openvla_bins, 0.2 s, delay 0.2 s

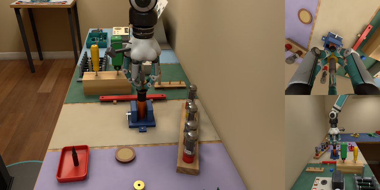R -1 -39 719, -2 84 54, 42 -48 77, 23, tips 0 -19 146, 19 -6 146, 11 16 146, -11 16 146, -18 -5 146. Base. Camera 506, 2 -84 -54

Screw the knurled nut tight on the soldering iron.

128 128 128 126 198 171 13 128 128 128 128 128 128 128 128 128 128 128 128 128 128 128 128 128 128
